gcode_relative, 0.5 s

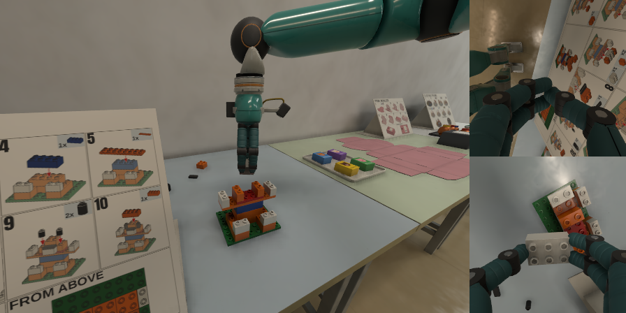R 425 -287 137, -4 3 -100, -74 67 5, 41, tips 0 -28 145, 12 30 146, -12 29 146. L 360 152 217, -1 0 -100, 100 -4 -1, 0, tips 0 5 145, 12 -3 146, -12 -4 146. Base. Head -38 23. Camera 181 -57 291, 72 -57 -39, -62 -78 0

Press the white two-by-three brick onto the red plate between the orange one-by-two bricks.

T1 G91 G1 X-39.4 Y28.4 Z-15.5 A0.3 B-0.1 C22.4 S26.1
T2 G91 G1 X0.0 Y0.0 Z0.0 A0.0 B0.0 C0.0 S0.3
